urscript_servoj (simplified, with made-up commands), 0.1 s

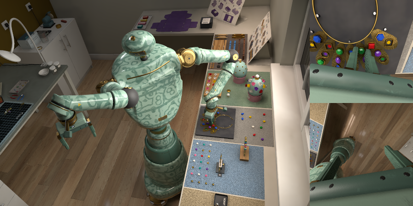R joints 118 -14 68 91 -1 154 27, 362 -448 585, 0 0 -100, 0 -100 0, 110. L joints 27 75 -88 127 48 -65 123, 172 328 33, 0 0 -100, 56 -83 0, 18. Torso joints 407. Base. Camera 1184 -343 1397, -70 21 -68, 43 89 -16
right: servoj([2.0556, -0.2405, 1.1902, 1.5885, -0.0187, 2.6826, 0.4771])
right: rq_move(0)
left: servoj([0.4632, 1.3067, -1.5395, 2.2081, 0.8342, -1.1417, 2.1496])
left: rq_move(213)
set_torso([0.407])
set_base([0.000, 0.000, 0.0000])

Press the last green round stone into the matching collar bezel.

left: servoj([0.4640, 1.3091, -1.5394, 2.2099, 0.8363, -1.1426, 2.1488])
left: rq_move(188)
set_base([0.000, 0.000, 0.0001])
